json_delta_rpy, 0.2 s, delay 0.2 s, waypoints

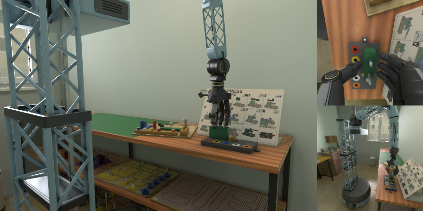R 626 -251 107, 5 1 -100, 100 7 5, 46, tips 0 -36 176, 30 33 178, 0 33 179, -30 33 178. Base. Camera -396 -732 332, 76 64 -12, 65 -76 -1

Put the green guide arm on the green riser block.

{"arm": {"position": {"x": 13.0, "y": 89.5, "z": 31.0}, "rotation": {"roll": 0.0, "pitch": 0.4, "yaw": 4.7}, "grip": 0.35, "thumb": {"thumb_x": 0.0, "thumb_y": -3.9, "thumb_z": 0.0}, "index": {"index_x": 0.0, "index_y": 3.7, "index_z": 0.0}, "middle": {"middle_x": 0.0, "middle_y": 3.7, "middle_z": 0.0}, "ring": {"ring_x": 0.0, "ring_y": 3.7, "ring_z": 0.0}}, "base": {"forward": 0.1, "left": 0.0, "turn_left": 0.0}}
